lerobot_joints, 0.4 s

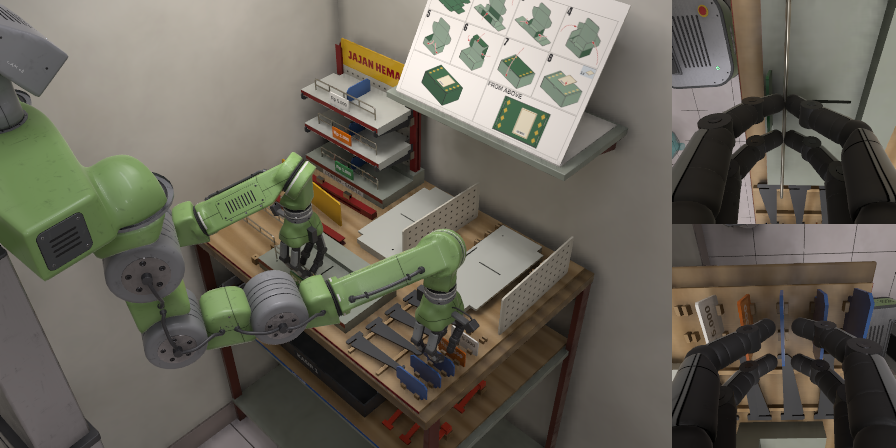R joints 28 4 67 29 137 123 -66, 515 -430 927, 0 -1 -100, -100 8 0, 13, tips 18 -14 146, 18 15 146, -18 14 146, -18 -14 147. L joints -33 12 46 50 127 139 -25, 500 -73 944, 0 0 -100, 100 -8 0, 0, tips 18 8 146, 18 -7 146, -18 -7 146, -18 7 146. Torso joints 770. Base. Camera -279 -987 2062, 53 55 -64, 68 -73 -6
{"right_j1.pos": 28.0, "right_j2.pos": 3.9, "right_j3.pos": 66.5, "right_j4.pos": 28.8, "right_j5.pos": 137.2, "right_j6.pos": 122.5, "right_j7.pos": -65.5, "right_grip.pos": 10, "right_thumb_x.pos": 18.3, "right_thumb_y.pos": -14.3, "right_thumb_z.pos": 146.2, "right_index_x.pos": 18.4, "right_index_y.pos": 14.5, "right_index_z.pos": 146.2, "right_middle_x.pos": -18.4, "right_middle_y.pos": 13.8, "right_middle_z.pos": 146.0, "right_ring_x.pos": -18.4, "right_ring_y.pos": -14.4, "right_ring_z.pos": 147.0, "left_j1.pos": -32.9, "left_j2.pos": 11.8, "left_j3.pos": 46.4, "left_j4.pos": 50.2, "left_j5.pos": 126.6, "left_j6.pos": 138.9, "left_j7.pos": -25.2, "left_grip.pos": 0, "left_thumb_x.pos": 18.4, "left_thumb_y.pos": 7.5, "left_thumb_z.pos": 146.0, "left_index_x.pos": 18.4, "left_index_y.pos": -6.9, "left_index_z.pos": 146.0, "left_middle_x.pos": -18.4, "left_middle_y.pos": -7.1, "left_middle_z.pos": 146.1, "left_ring_x.pos": -18.4, "left_ring_y.pos": 7.3, "left_ring_z.pos": 146.2, "t1.pos": 770.3, "forward.pos": 0.0, "left.pos": 0.0, "turn_left.pos": 0.0}

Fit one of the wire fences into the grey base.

{"right_j1.pos": 28.0, "right_j2.pos": 3.9, "right_j3.pos": 66.5, "right_j4.pos": 28.8, "right_j5.pos": 137.2, "right_j6.pos": 122.5, "right_j7.pos": -65.5, "right_grip.pos": 11, "right_thumb_x.pos": 18.3, "right_thumb_y.pos": -14.4, "right_thumb_z.pos": 146.2, "right_index_x.pos": 18.4, "right_index_y.pos": 15.1, "right_index_z.pos": 146.3, "right_middle_x.pos": -18.4, "right_middle_y.pos": 13.7, "right_middle_z.pos": 146.1, "right_ring_x.pos": -18.4, "right_ring_y.pos": -14.3, "right_ring_z.pos": 147.0, "left_j1.pos": -32.4, "left_j2.pos": 11.6, "left_j3.pos": 45.7, "left_j4.pos": 50.8, "left_j5.pos": 127.7, "left_j6.pos": 138.1, "left_j7.pos": -24.4, "left_grip.pos": 0, "left_thumb_x.pos": 18.4, "left_thumb_y.pos": -1.4, "left_thumb_z.pos": 141.7, "left_index_x.pos": 18.4, "left_index_y.pos": 6.2, "left_index_z.pos": 139.8, "left_middle_x.pos": -18.4, "left_middle_y.pos": 6.2, "left_middle_z.pos": 139.7, "left_ring_x.pos": -18.4, "left_ring_y.pos": -5.8, "left_ring_z.pos": 139.7, "t1.pos": 770.3, "forward.pos": 0.0, "left.pos": 0.0, "turn_left.pos": 0.0}
